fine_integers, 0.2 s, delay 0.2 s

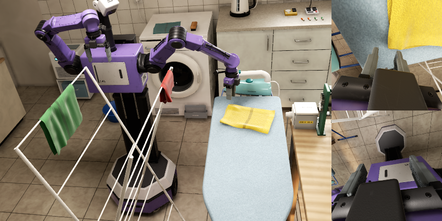R 283 29 1279, 0 0 -100, 0 -100 0, 94. L 104 673 941, 8 -3 -100, 91 -40 9, 36. Camera 1804 747 2028, -80 -22 -56, -18 98 -12
28307,2933,127929,-31399,14,-29,9400,10381,67273,94119,25738,16723,757,3600

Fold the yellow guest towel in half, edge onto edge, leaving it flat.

28341,3018,127918,-31403,13,-27,9400,13266,66949,94057,25505,17143,741,2500
